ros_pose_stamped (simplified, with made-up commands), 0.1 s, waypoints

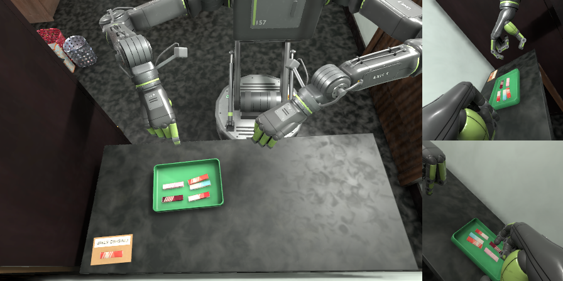R 526 -284 915, 11 11 -99, 92 35 14, 39, tips 15 10 115, 15 84 116, 7 44 74, -10 40 66, -21 39 60. L 530 -59 890, 20 -31 -93, -49 79 -37, 0, tips 21 -44 80, 17 -48 125, 6 -43 74, -10 -40 67, -22 -39 60. Base. Camera 843 -110 1512, -44 -11 -89, -7 99 -9
right_pose: {position: {x: 0.5256, y: -0.2836, z: 0.9149}, orientation: {x: 0.563, y: 0.823, z: 0.076, w: 0.017}}
right_gripper: {position: 0.0391}
right_thumb: {thumb_x: 0.0147, thumb_y: 0.0098, thumb_z: 0.1154}
right_index: {index_x: 0.0149, index_y: 0.0840, index_z: 0.1162}
right_middle: {middle_x: 0.0066, middle_y: 0.0438, middle_z: 0.0744}
right_ring: {ring_x: -0.0097, ring_y: 0.0404, ring_z: 0.0661}
right_little: {little_x: -0.0213, little_y: 0.0389, little_z: 0.0596}
left_pose: {position: {x: 0.5298, y: -0.0593, z: 0.8903}, orientation: {x: -0.269, y: 0.945, z: -0.180, w: 0.053}}
left_gripper: {position: 0.0000}
left_thumb: {thumb_x: 0.0212, thumb_y: -0.0439, thumb_z: 0.0803}
left_index: {index_x: 0.0172, index_y: -0.0479, index_z: 0.1246}
left_middle: {middle_x: 0.0059, middle_y: -0.0434, middle_z: 0.0741}
left_ring: {ring_x: -0.0099, ring_y: -0.0400, ring_z: 0.0665}
left_little: {little_x: -0.0224, little_y: -0.0385, little_z: 0.0598}
base: {forward: 0.0000, left: 0.0000, turn_left: 0.000}

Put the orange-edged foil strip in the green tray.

finished: true
